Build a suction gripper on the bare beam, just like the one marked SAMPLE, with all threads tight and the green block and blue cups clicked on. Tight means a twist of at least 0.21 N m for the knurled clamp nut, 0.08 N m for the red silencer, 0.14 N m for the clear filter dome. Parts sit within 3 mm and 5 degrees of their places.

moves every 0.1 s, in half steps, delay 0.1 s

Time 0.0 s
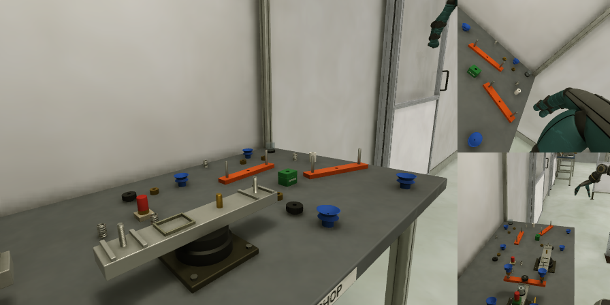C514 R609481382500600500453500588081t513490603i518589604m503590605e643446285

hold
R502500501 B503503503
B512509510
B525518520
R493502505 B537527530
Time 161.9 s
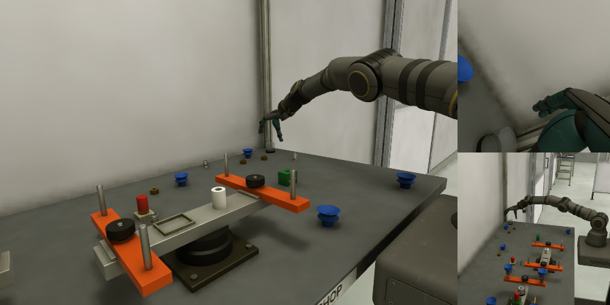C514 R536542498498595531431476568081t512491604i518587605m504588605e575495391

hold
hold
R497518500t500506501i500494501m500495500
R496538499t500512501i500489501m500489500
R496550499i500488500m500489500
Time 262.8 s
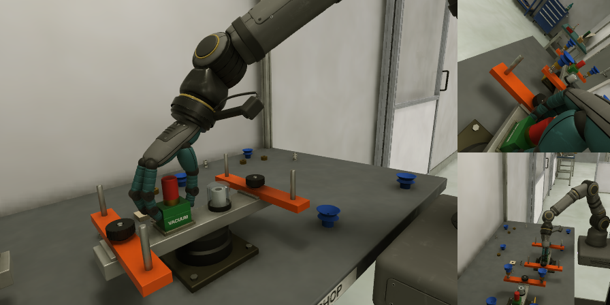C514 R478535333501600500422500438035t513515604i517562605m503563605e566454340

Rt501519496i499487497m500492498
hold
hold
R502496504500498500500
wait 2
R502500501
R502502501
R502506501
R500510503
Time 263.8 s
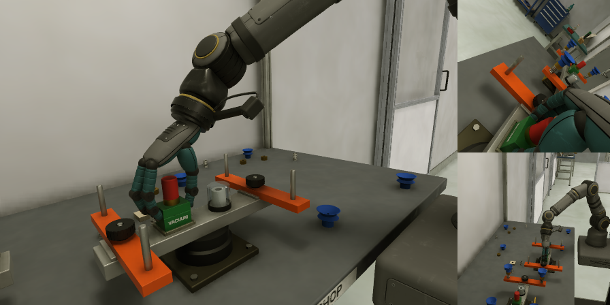C514 R478535333501600500422501437035t513515604i517562605m503563605e566454340

R502512504
R502512504
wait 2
R502506504
R502500504
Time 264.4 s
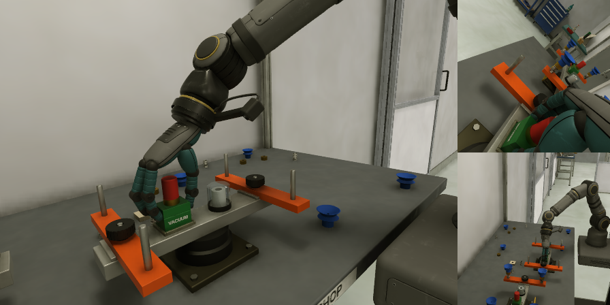C514 R478536334500600500422500437035t513515604i517562605m503563605e566454341

R500496503
R500496503
hold
R503496502
hold
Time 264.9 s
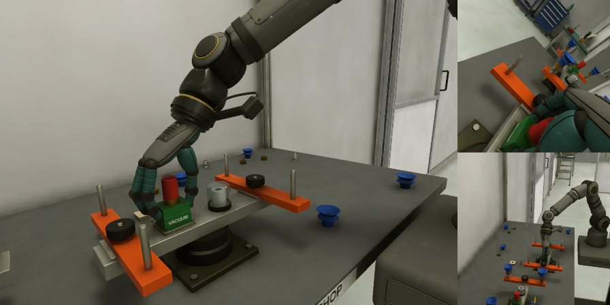C514 R479535334501600500422501437035t513515604i517563605m503563605e566454341

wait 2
Rt500510498i500494499m500496499
R500498503499498502500t500499500i500499500m500499500
Ri500501500m500501500
Rt500498500i500501500m500501500
R502500501500500500500t500498500i500502500m500502500
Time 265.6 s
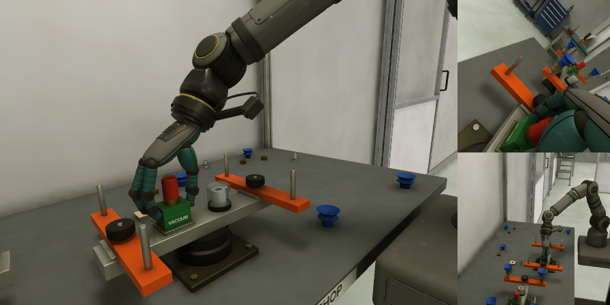C514 R478535334500600500423500437039t513513604i517565605m503565605e566454341

R502498501t500497500i500502500m500503500
R502484501t500492500i500508500m500508500
R503462502t500489500i500512500m500512500
R503424505
R507392511500502500500
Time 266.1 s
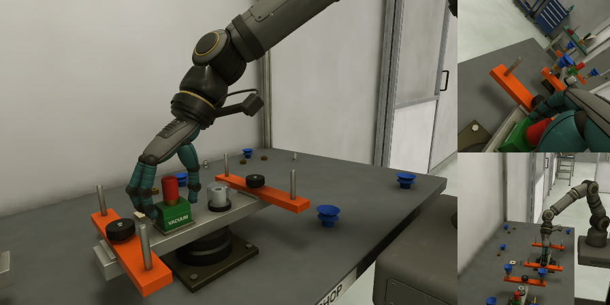C514 R479532334500600500422500437057t513505605i517574605m503574605e568453340

R516372528500506500500
R530374552500510500500
R547406586500516500500
R561444612500520500500
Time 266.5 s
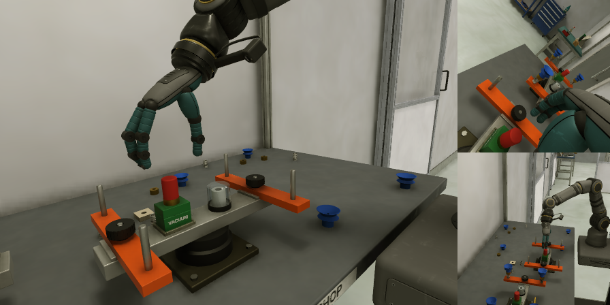C514 R481513338500600500420500440064t513501604i517577605m503577605e576450339

R572488628500524500500
R575516634498524499500
R576532636498526499500
R576538636500526497500
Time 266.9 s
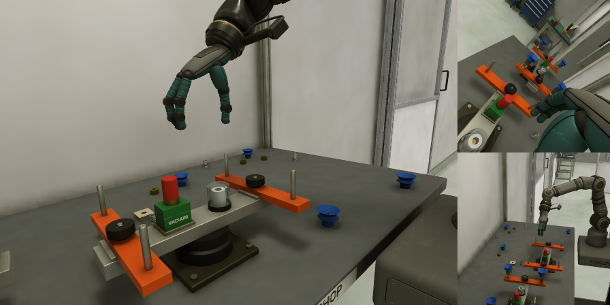C514 R492510358500600500413500450064t513501604i517577605m503577605e583448340

R576538636501526498500
R576540636501524498500
R577540635500524500500
R577540635500526500500e486510530
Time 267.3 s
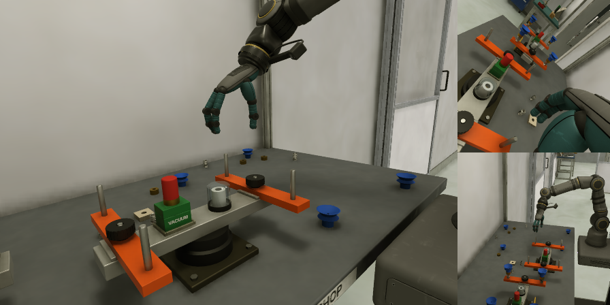C514 R504516380500600500407500463064t513501604i517577605m503577605e583449344

R575540634500526500500
R574538635501526498500
R576540636501526498500
R576540636501526498500
